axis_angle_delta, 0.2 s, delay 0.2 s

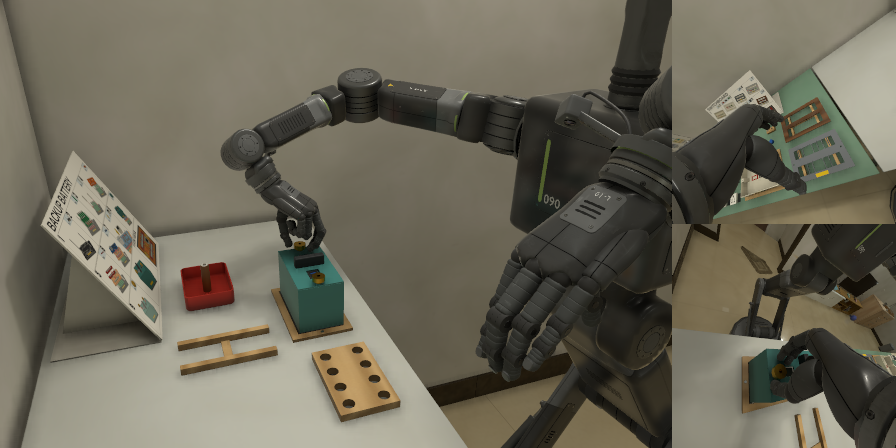R 399 -371 125, 0 1 -100, -79 61 1, 33, tips 15 23 125, 24 70 126, 6 70 125, -10 40 66, -22 39 59. L 419 282 339, 0 0 -100, -100 0 0, 96, tips 15 12 123, 21 -106 124, 4 -106 125, -13 -107 122, -28 -104 102. Base. Camera 751 561 627, -38 -82 -42, -91 42 0

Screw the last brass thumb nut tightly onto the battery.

right position: 0.0 -0.1 0.0; rotation: -0.39 -0.18 0.90 1.1; gripper: 3.0; thumb: 0.0 0.3 0.0; index: 0.0 -0.3 0.0; middle: 0.0 -0.3 0.0; ring: 0.0 0.0 0.0; little: 0.1 0.0 0.0
left position: -0.1 -0.1 0.0
base: 0.0 0.0 0.0
